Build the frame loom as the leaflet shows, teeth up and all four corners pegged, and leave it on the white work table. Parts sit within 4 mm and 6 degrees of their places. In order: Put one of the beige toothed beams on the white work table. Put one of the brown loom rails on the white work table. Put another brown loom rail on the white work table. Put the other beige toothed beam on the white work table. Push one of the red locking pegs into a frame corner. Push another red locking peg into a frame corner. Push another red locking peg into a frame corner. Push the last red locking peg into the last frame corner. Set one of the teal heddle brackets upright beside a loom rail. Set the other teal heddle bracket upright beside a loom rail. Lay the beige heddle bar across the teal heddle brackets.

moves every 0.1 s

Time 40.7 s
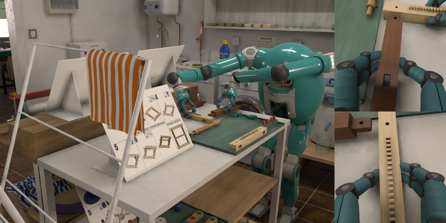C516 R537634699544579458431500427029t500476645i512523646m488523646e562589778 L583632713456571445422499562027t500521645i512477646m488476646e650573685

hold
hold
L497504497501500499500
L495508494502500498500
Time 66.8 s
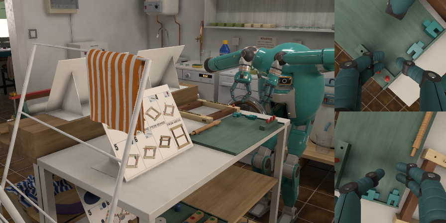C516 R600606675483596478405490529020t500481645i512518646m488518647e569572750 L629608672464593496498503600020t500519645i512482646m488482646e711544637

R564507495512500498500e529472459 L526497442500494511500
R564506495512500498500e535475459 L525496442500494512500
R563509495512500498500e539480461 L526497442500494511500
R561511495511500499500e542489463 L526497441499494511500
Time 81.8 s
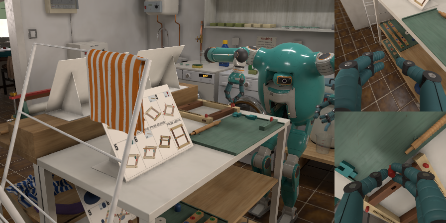C516 R586607681488599496403487478004t500489644i512509646m488511645e569557750 L663603587424559474467499594020t500519645i512482646m488482646e766549646

R443501530501482501500
R444500530501483501500
R444499530501483500500e484498544
R444500530500482500500e487497543
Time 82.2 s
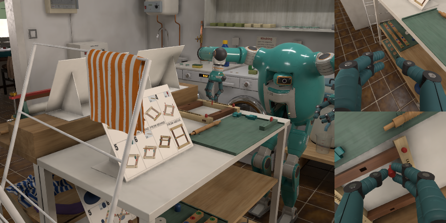C516 R562607694489599494412487454004t500489644i512509646m488511645e561557769 L663603587424559474467499594020t500519645i512482646m488482646e766549646

R444500530500482501500e491496539
R444500530500483501500
R444500529500483501500
R444502530501482501500
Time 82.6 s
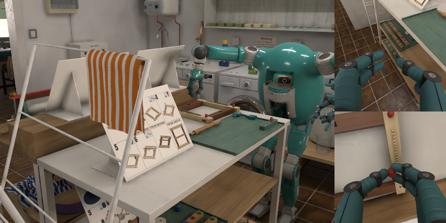C516 R538607707490599490427486433004t500489644i512509646m488511645e558556785 L663603587424559474467499594020t500519645i512482646m488482646e766549646

R446503529501483501500
R448506528500484501500
R455514525500486501500
R463521521500489501500
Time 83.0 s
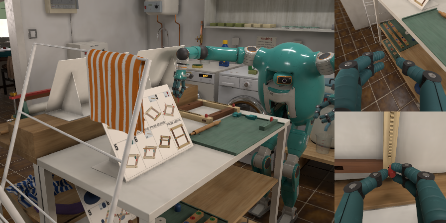C516 R518612719492599488444486419004t500489644i512509646m488511645e557558791 L663603587424559474467499594020t500519645i512482646m488482646e766549646

R476524513500493500500
R488521507
R496512503
R499504501500500501500
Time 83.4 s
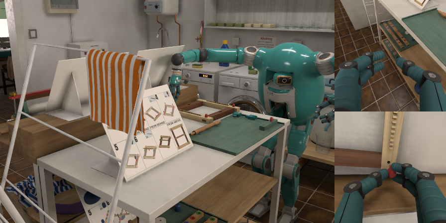C516 R513619722493599488447486416004t500489644i512509646m488511645e557562792 L663603587424559474467499594020t500519645i512482646m488482646e766549646

hold
hold
hold
R501502499500500499500
R503504499501500498500e500498497
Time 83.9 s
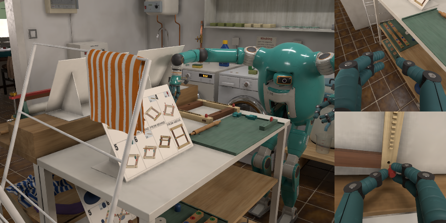C516 R513619721493599488447486416004t500489644i512509646m488511645e557562792 L663603587424559474467499594020t500519645i512482646m488482646e766549646

R503505498501500498500
R501504499
R500504500500500499500
R499506501
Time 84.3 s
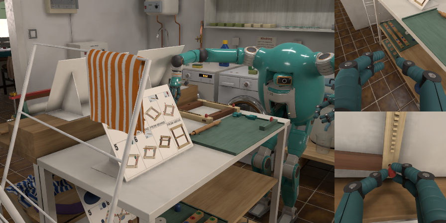C516 R513621721495599489447488416004t500489644i512509646m488511645e557562791 L663603587424559474467499594020t500519645i512482646m488482646e766549646

R499506501
R500506500
R501505499
R501506499
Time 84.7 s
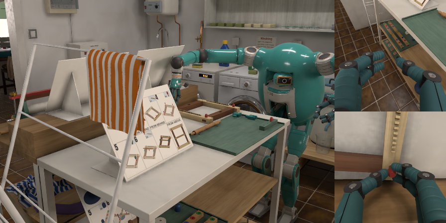C516 R514624721495599489447488416004t500489644i512509646m488511645e557564791 L663603587424559474467499594020t500519645i512482646m488482646e766549646

R500506500
R500506500
R500506500
R500506500
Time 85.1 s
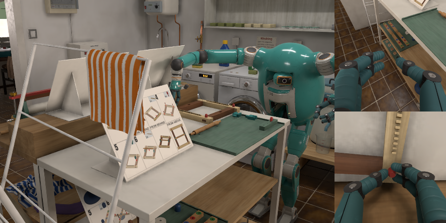C516 R514626721495599489447488416004t500489644i512509646m488511645e557565791 L663603587424559474467499594020t500519645i512482646m488482646e766549646

R500504500
hold
R500500500
hold
Rt500505498m500496499
Rt500502499i500497499m500498500
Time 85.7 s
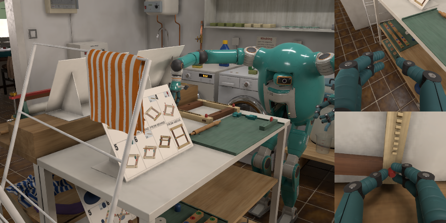C516 R513627721495599489447488416004t500489644i512509646m488511646e557565791 L663603587424559474467499594020t500519645i512482646m488482646e766549646

Rt500499500i500501500m500501500
Rt500498500i500502500m500502500
Rt500497500i500503500m500503500
Rt500496500i500504500m500504500
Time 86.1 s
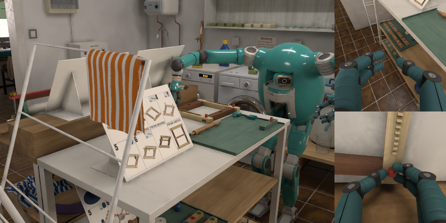C516 R513627721495599489447488416010t500486644i512512646m488513646e557565791 L663603587424559474467499594020t500519645i512482646m488482646e766549646

Ri500504500m500504500
Rt500497500i500505500
Ri500504500m500503500
Rt500498501
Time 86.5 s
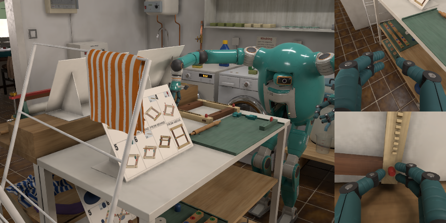C516 R513627721495599489447488416018t500482645i512517646m488517646e557565791 L663603587424559474467499594020t500519645i512482646m488482646e766549646

Rt500498501i500502501m500502501
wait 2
R500498500
R500487500
R503474499
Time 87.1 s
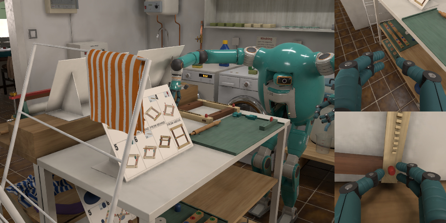C516 R513625721495599489447488416021t500481645i512518647m488519647e557564791 L663603587424559474467499594020t500519645i512482646m488482646e766549646

R514467494500504500500
R527467488500508500500
R540475482500512500500
R550486478500514500500e501489496
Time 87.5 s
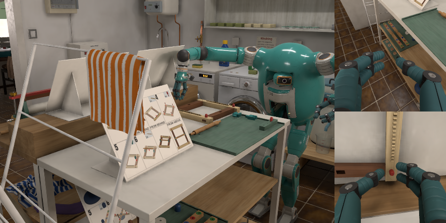C516 R524612716493599489438487422021t500481645i512518647m488519647e557559791 L663603587424559474467499594020t500519645i512482646m488482646e766549646

R555495475500516500500
R556498474500517500500
R557501475500517500500
R557500474500516500500
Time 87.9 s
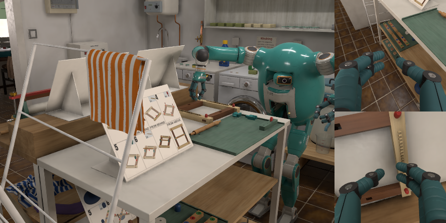C516 R548611705490599492422487439021t500481645i512518647m488519647e557558785 L663603587424559474467499594020t500519645i512482646m488482646e766549646

R557500474500516499500
R557500474500517500500e507500465
R557500475500517500500e510498461
R558500474500517500500e514499457
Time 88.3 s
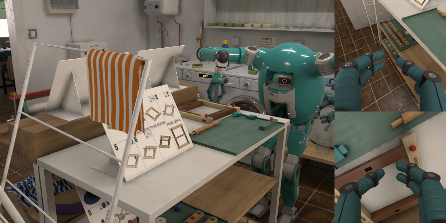C516 R572611694487599494410486460021t500481645i512518647m488519647e560558770 L663603587424559474467499594020t500519645i512482646m488482646e766549646

R557500474500517500500e518501455
R557500474500517500500e521501455
R557501475500517500500e525500455
R557500475500517500500
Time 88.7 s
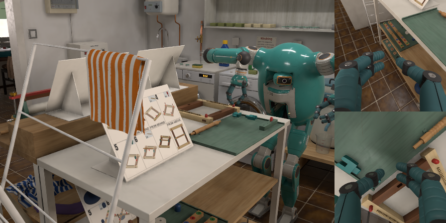C516 R597611683486599498402486483021t500481645i512518647m488519647e569558750 L663603587424560474467499594020t500519645i512482646m488482646e766549646

R556498474500517500500
R556501475500516500500
R556502475500516500500
R555504475500516500500e544499464
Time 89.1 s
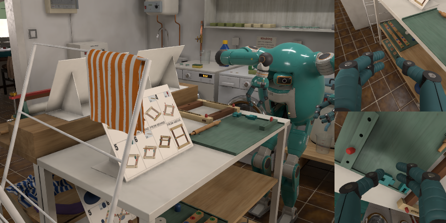C516 R621611672486599502401486508021t500481645i512518647m488519647e586559731 L663603587424559474467499594020t500519645i512482646m488482646e766549646

R550509478500514500500
R542514481499512500500
R526518488499508500500
R512519494500504500500
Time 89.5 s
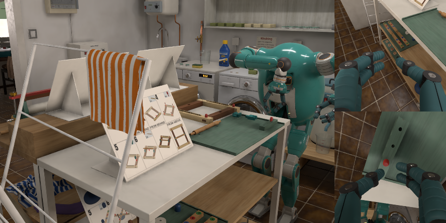C516 R638616664486599505404485525021t500481645i512518647m488519647e601561721 L663603587424559474467499594020t500519645i512482646m488482646e766549646

R504512498
hold
hold
hold
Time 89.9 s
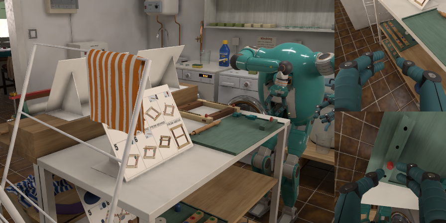C516 R640619664486599506405485526021t500481645i512518647m488519647e603563720 L663603587424559474467499594020t500519645i512482646m488482646e766549646

R499509501498500501500
R499517501497500502500
R499519500498500502500
R500514500
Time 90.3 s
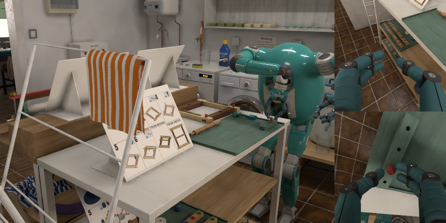C516 R639626664483599503405483526021t500481645i512518647m488519647e602566720 L663603587424559474467499594020t500519645i512482646m488482646e766549646

R500508500
R500503500
hold
Rt500504500i500495500m500495500
Rt500505500i500494500m500494500
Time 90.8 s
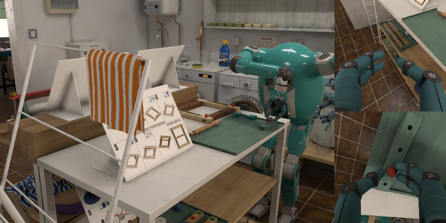C516 R639627664484599503405483526019t500481645i512518647m488518647e602567720 L663603587424559474467499594020t500519645i512482646m488482646e766549646

Ri500494500m500494500
Rt500505500i500494499m500494499
Rt500501499i500498499m500498499
Rt500504498i500496498m500496498
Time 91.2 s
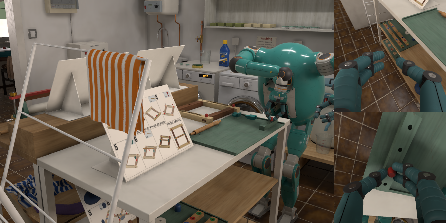C516 R639627664484599503405483526008t500487645i512511647m488512647e602567720 L663603587424559474467499594020t500519645i512482646m488482646e766549646

Rt500505498i500496498m500496498
hold
Rm500496499
hold
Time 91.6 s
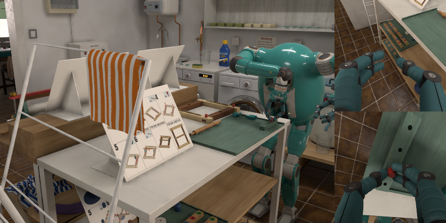C516 R639627664484599503405483526006t500488645i512510646m488511646e602567720 L663603587424559474467499594020t500519645i512482646m488482646e766549646

Ri500496499
hold
Rt500505498m500496499
R500498500i500496499
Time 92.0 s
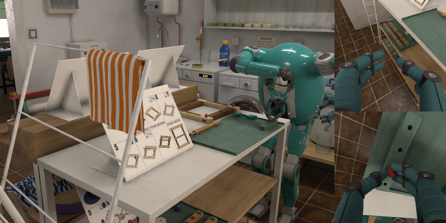C516 R639627664484599503405483526005t500488645i512510646m488511646e602567720 L663603587424559474467499594020t500519645i512482646m488482646e766549646

R500487500m500495498
R499473501i500495498e498482501
R495463507500497500500t500506498
R489460515500495500500
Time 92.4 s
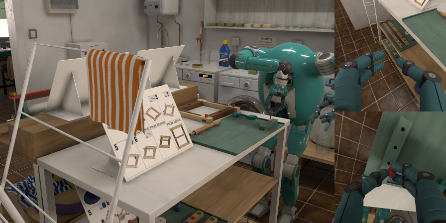C516 R638617665483599502405483525005t500488645i512510646m488510646e600561721 L663603587424559474467499594020t500519645i512482646m488482646e766549646

R479469529501490500500
R470480540501486500500t500507497i500495498m500495498e457481531
R465491547501484499500e452482540
R463496551501483499500e453489545
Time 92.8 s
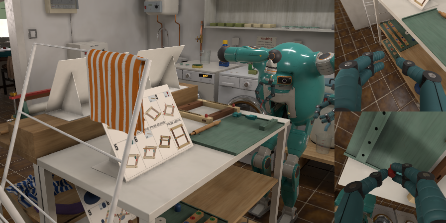C516 R627607680484599499402484507004t500489645i512510646m488510646e584553734 L663603587424559474467499594020t500519645i512482646m488482646e766549646

R462501552502483500500i500494498
R462501551501483500500
R462500551501483499500
R462500551501482500500
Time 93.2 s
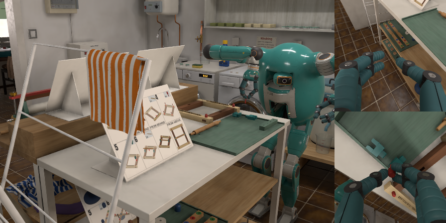C516 R611607702485599495403484481004t500489644i512510646m488510646e566553757 L663603587424559474467499594020t500519645i512482646m488482646e766549646

R459500546502482500500
R456501539502483500500
R451501534501483500500
R447500533501482500500
